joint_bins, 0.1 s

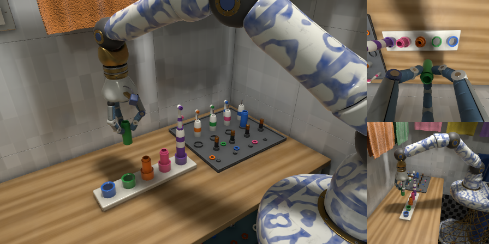R joints -29 47 -7 66 5 68 -38, 588 244 177, -1 -1 -100, 51 86 -2, 21, tips 0 -20 146, 15 8 146, -17 9 146. Torso joints 578. Base. Camera -53 477 567, 72 -48 -50, -56 -83 -2

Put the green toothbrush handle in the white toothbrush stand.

123 125 129 140 128 119 133 11 128 128 128 128 128 128 128 128 128 128 128 128 128
